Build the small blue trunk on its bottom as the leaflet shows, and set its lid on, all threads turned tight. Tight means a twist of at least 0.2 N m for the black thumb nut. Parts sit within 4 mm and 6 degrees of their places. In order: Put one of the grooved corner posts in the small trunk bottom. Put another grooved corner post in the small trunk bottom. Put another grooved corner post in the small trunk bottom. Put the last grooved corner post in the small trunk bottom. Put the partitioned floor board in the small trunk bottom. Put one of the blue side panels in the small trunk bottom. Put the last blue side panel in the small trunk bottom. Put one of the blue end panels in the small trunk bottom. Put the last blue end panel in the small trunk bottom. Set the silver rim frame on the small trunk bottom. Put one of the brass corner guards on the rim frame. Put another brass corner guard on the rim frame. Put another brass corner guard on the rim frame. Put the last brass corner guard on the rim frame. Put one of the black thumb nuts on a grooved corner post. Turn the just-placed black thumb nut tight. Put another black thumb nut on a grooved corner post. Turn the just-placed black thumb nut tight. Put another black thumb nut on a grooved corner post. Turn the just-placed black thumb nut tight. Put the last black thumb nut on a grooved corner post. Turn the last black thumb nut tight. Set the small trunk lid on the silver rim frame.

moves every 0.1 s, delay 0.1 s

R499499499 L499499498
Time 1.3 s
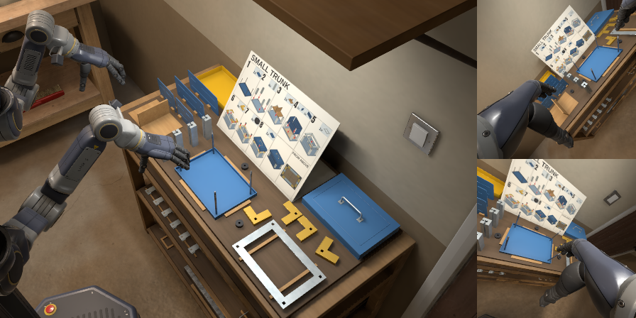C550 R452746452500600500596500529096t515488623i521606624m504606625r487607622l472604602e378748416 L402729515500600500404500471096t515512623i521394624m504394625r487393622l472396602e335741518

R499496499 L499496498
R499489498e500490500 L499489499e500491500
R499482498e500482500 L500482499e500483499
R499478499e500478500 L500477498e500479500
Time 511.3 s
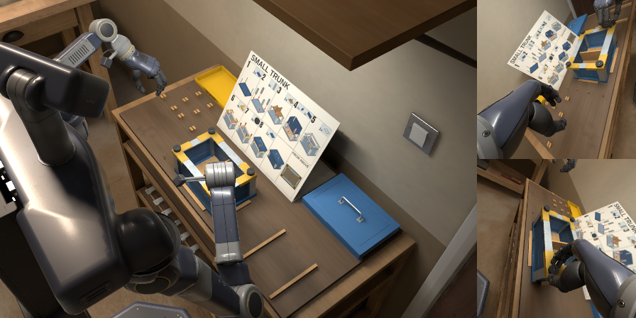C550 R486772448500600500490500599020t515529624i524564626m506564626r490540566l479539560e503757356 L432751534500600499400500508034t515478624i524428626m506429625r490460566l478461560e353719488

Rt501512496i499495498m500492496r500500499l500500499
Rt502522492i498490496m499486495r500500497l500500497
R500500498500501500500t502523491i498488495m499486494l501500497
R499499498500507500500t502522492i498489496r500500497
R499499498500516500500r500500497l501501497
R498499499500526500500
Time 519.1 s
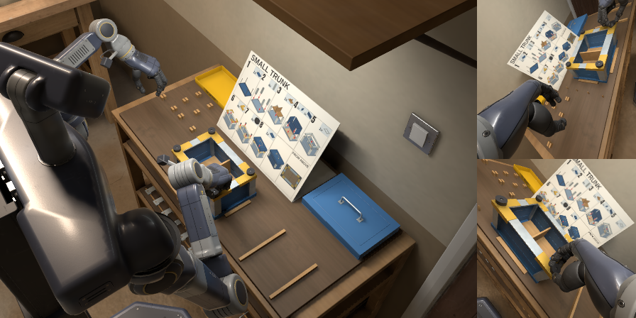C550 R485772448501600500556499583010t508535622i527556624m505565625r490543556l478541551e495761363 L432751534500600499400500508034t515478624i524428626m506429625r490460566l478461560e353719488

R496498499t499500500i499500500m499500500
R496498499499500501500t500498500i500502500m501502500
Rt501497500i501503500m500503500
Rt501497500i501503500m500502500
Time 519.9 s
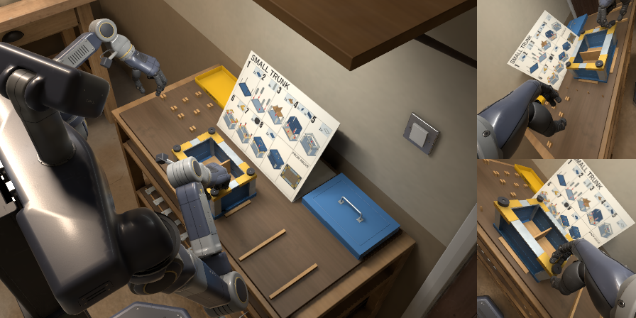C550 R483772448500600500556501583033t511524623i527568625m505576625r490541558l478540553e495761364 L432751534500600499400500508034t515478624i524428626m506429625r490460566l478461560e353719488

Rt503499501m501496500
Rm500494501r500500502l500500503
Rr500500502
R503499498500495500500m500498500r500500502l500500502
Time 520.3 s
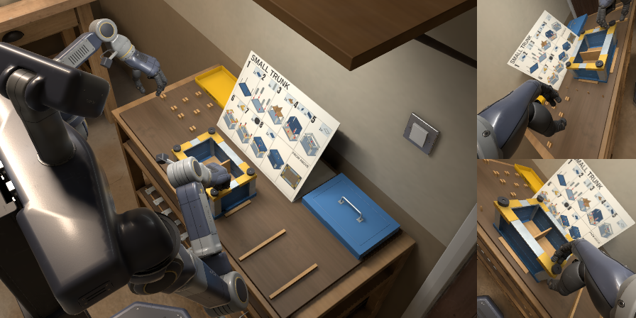C550 R483772448500600499556501583035t515522624i524571626m506573625r490540563l479539558e495761364 L432751534500600499400500508034t515478624i524428626m506429625r490460566l478461560e353719489

R507499499501489500500r500500502
R506500499501481500500
R503500498500473500500
R501499498500472500500
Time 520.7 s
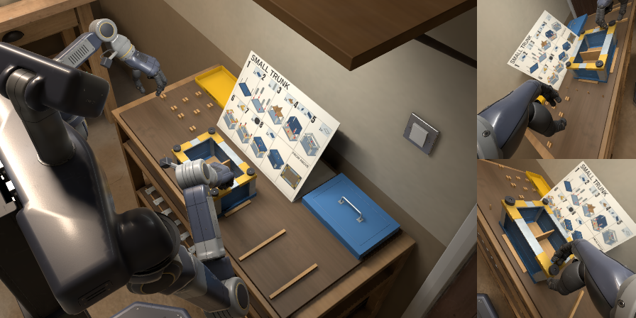C550 R486772449500600500541500591034t515522625i524571626m506572625r490540566l479539559e496761361 L432751534500600499400500508034t515478624i524428626m506429625r490460566l478461560e353719489

R500499498500477500500
R500499499500485500500e509495496
hold
R500500499501499500500
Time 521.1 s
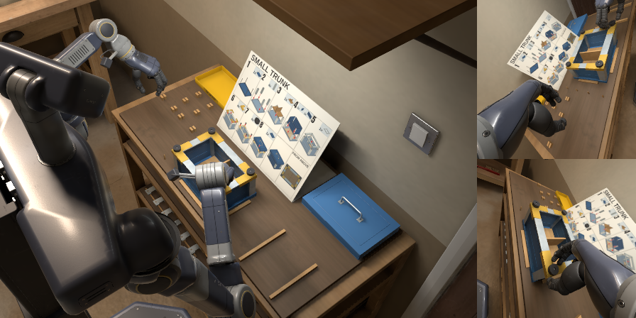C550 R486771448500600499507501600034t515522625i524571626m506572625r490540566l479539559e500759357 L432751534500600499400500508034t515478624i524428626m506429625r490460566l478461560e353719488

R499500498
hold
hold
Rt500501500i500498500m500499500
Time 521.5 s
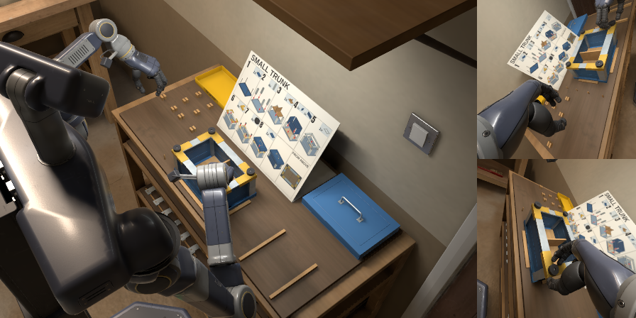C550 R486772448500600500506500600034t515522625i524571626m506572625r490540566l479539559e499760356 L432751534500600499400500508034t515478624i524428626m506429625r490460566l478461560e353719488

R499500498t500505500i500494500m500495500
Ri500494500
Rt500505500i500494500m500495500
Rt500505500i500494500m500495500
Rt500505500i500493500m500495500
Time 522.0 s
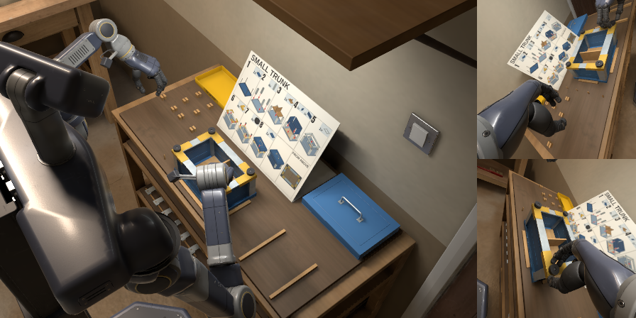C550 R486772448500600500507500600023t515527625i524564626m506566625r490540566l479539559e499760356 L432751534500600499400500508034t515478624i524428626m506429625r490460566l478461560e353719488

Rt500505500i499498499m501500500
R500500498t500505500m500501500
Rt501508498i499493498m500495498
Rt502519493i498486496m499488495r500500497l500500498
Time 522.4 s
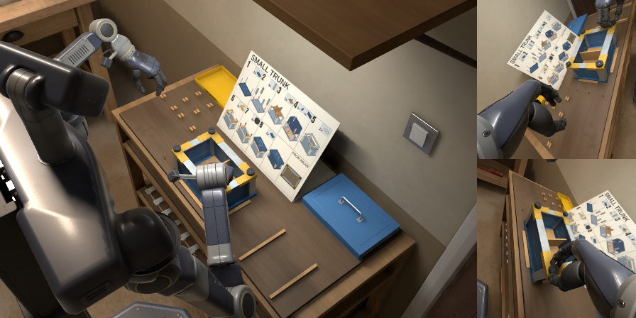C550 R485772448500600500506500600019t515531625i524563626m506566626r490540566l479539559e499760356 L432751534500600499400500508034t515478624i524428626m506429625r490460566l478461560e353719488

Rt503529487i497480493m499482492l501500497
R500500499500505500500t503530487i496481493r500500497
R499499498500513500500t503530486i496481493r500500497l501501497
R498499499500522500500m500485494r500500497
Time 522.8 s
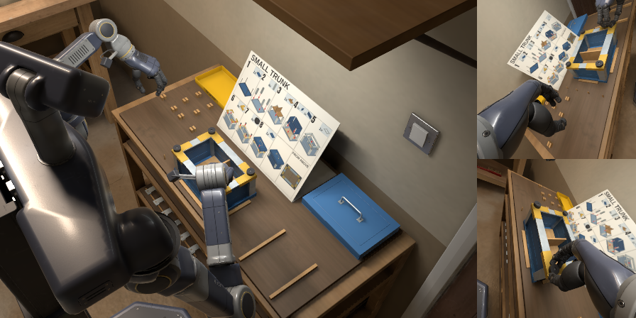C550 R485772448500600500512500599014t514533624i524561626m505563625r490540563l479539557e498760357 L432751534500600499400500508034t515478624i524428626m506429625r490460566l478461560e353719488

R498499499500530500500t505530487l500500498
R498499500500535500500t507522492i498487495m500488495r500500497l500500498e495500521
R499499500500537500500t510523492l500500498
R499499500500533500500t514526490i497488495m500485493r500501497l500501498
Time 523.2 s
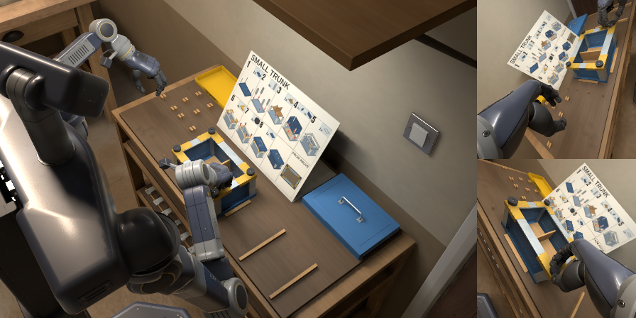C550 R485772449500600500556500583013t507533623i525557625m506564626r490540559l479540554e494761365 L432751534500600499400500508034t515478624i524428626m506429625r490460566l478461560e353719488

R499499500500527500500t516529488i496488495m500482492l500501498
R499499500500518499500t519530487i496488495m499481491
Rt521530487m498480491r499501499
R500498498500502500500t523531487l500501499
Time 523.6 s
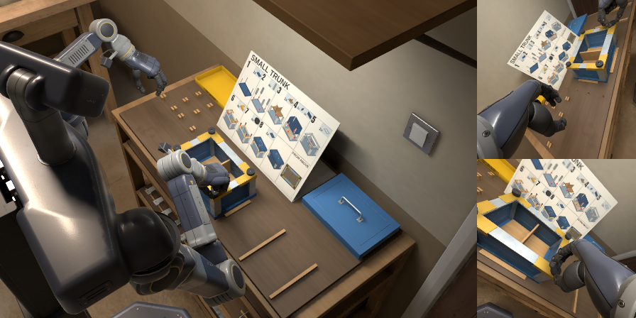C550 R484772449500600500580500561011t503534622i524555624m507565626r491541557l478541552e493760372 L432751535500600499400500508034t515478624i524428626m506429625r490460566l478461560e353719488

hold
Rt503523490m500477489r500502499
Rt495518491i498487495m501482492
R499499497500500500500
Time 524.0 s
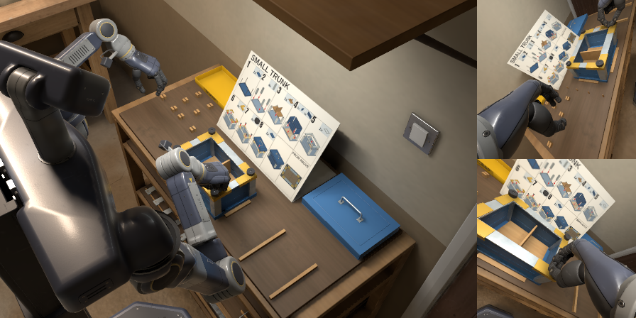C550 R485772450501600501581499559000t525550618i523555624m504561625r490543556l478542551e493760372 L432752535500600499400500508034t515478624i524428626m506429625r490460566l478461560e353719488

Ri497485494
Rt495514493i496484494m499484493
hold
Rt495515493i496482493
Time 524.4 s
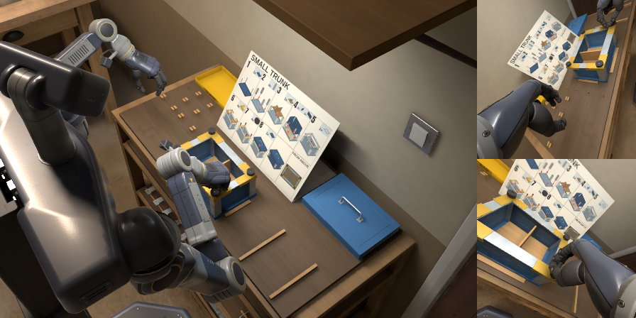C550 R485771451501600501581499559000t525549619i524556626m506560625r490543556l478542551e493759373 L432751535500600499400500507034t515478624i524428626m506429625r490460566l478461560e352719488

Rt495512494i496485493m500486493r500500501
R497500494t493499500i498496497m500496496r500498504l501499503
R496500493499499501500t491480504i501512500m501507499r500496505l501497505
Rt490472505i501515501m500511500r500498508l501498507
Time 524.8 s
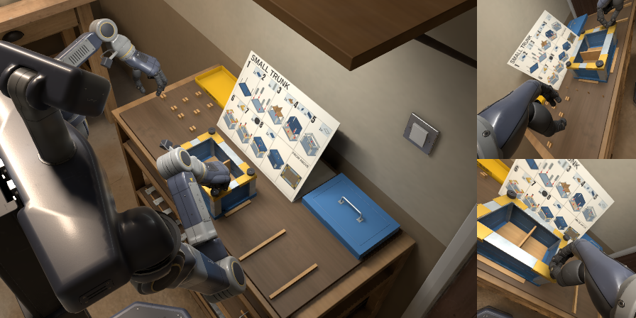C550 R485771450501600501581499559000t525550619i524558625m506561625r490542558l478541552e493760372 L432751535500600499400500508034t515478624i524428626m506429625r490460566l478461560e352719488

Rt489468506i501514501m500511500r500499506
Rt488469504i499507500l500500504
Rt495487501m500502500r500500502
Rt501500500
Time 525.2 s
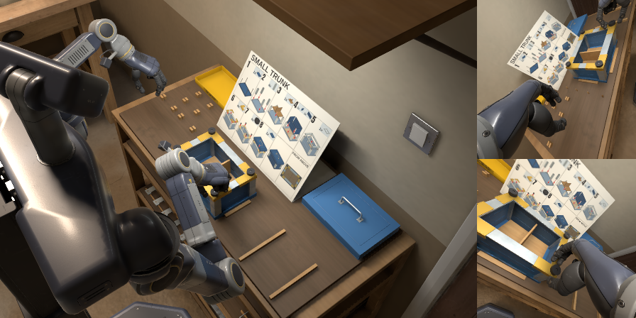C550 R484771449500600500581500559040t513517624i524572626m506573625r490540565l479539559e493760372 L432751534500600499400500508034t515478624i524428626m506429625r490460566l478461560e353719488

Rt502506500r500500501
Rt502506500m500499500
R500499498500496500500
R503499495500487500500
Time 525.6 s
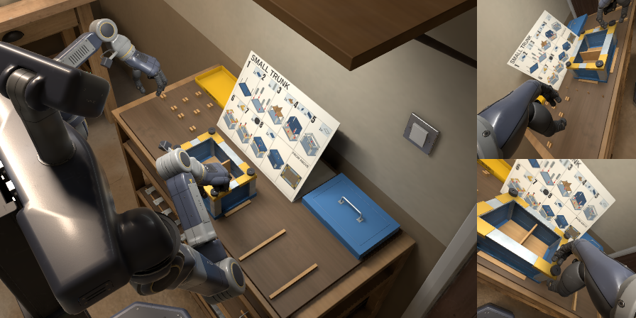C550 R484772449500600500580500560036t515521624i524572626m506572625r490540566l479539560e493760372 L432751535500600499400500508034t515478624i524428626m506429625r490460566l478461560e353719488

R504499494500476500500
R503500496500465500500
R501500498500459500500e507501473
R500499498500457500500
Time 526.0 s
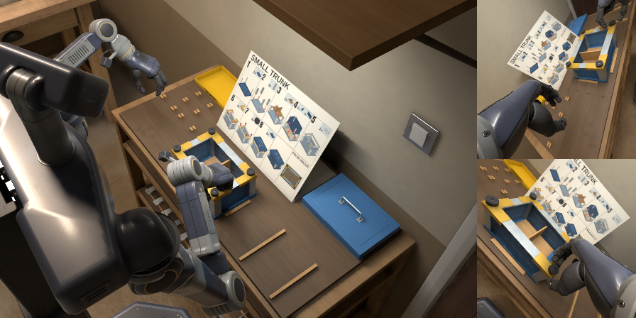C550 R486772448500600499548501588035t515522624i524572626m506571625r490540566l479539560e495761361 L432751534500600499400500508034t515478624i524428626m506429625r490460566l478461560e353719488

R500499499501460500500
R500499499501466501500
R500499499501477501500
R500499498500489500500
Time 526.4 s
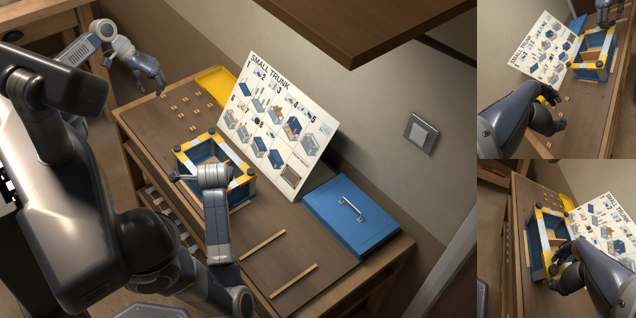C550 R486771448500600500499500600035t515522624i524572626m506571625r490540566l479539560e499760356 L432751534500600499400500508034t515478624i524428626m506429625r490460566l478461560e353719488

hold
hold
hold
R500501499
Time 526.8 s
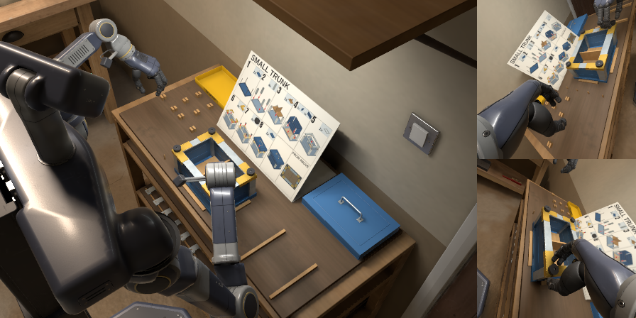C550 R486771448500600500489500599035t515522624i524572626m506571625r490540566l479539560e501759356 L432751534500600499400500508034t515478624i524428626m506429625r490460566l478461560e353719488

R500502500t500503500i500494499m500496500
Rt500504500i500493499m500495500
Ri500494500m500495500
Rt500503500i500496500m500495500
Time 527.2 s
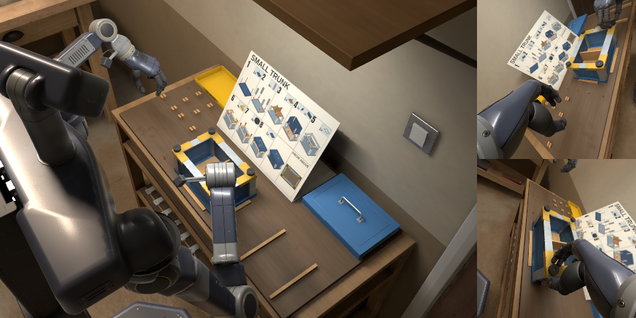C550 R486772448500600500489500599026t515525624i524566625m506567625r490540566l479539560e500759356 L432751534500600499400500508034t515478624i524428626m506429625r490460566l478461560e353719488

Rt500503500i500496500m500495500
R500500498t500503500i500495500m500495500
Rt500504500i500495500m500495500
Rt500504500i500501500m500500499
